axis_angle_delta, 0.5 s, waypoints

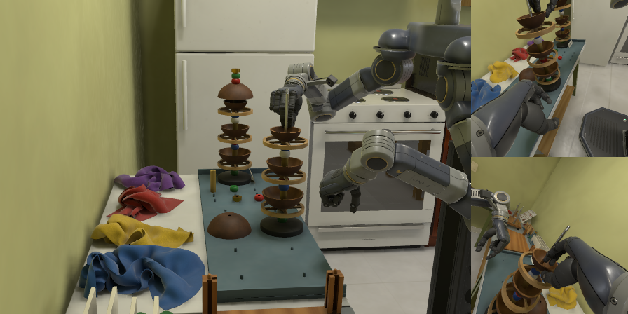R 455 18 297, 19 51 -84, 43 72 54, 17, tips 15 31 125, 24 63 126, 7 63 125, -10 41 66, -22 40 59. L 354 217 140, -29 -31 -91, -72 70 0, 19, tips 15 -23 125, 16 -71 125, 6 -43 74, -10 -40 66, -22 -39 60. Base. Camera 747 1347 601, -11 -95 -28, -99 11 1

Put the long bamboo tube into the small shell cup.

right position: 0.1 -2.8 2.3; rotation: -0.09 0.27 -0.96 5.6; gripper: 1.6; thumb: 0.0 0.0 -0.1; index: 0.0 0.0 0.0; middle: 0.0 -0.1 0.0; little: 0.0 0.0 0.0
left position: 0.0 0.0 0.0; gripper: 1.9; thumb: 0.0 0.0 0.0; index: 0.0 0.0 0.0; middle: 0.0 0.0 0.0; little: 0.0 0.0 0.0
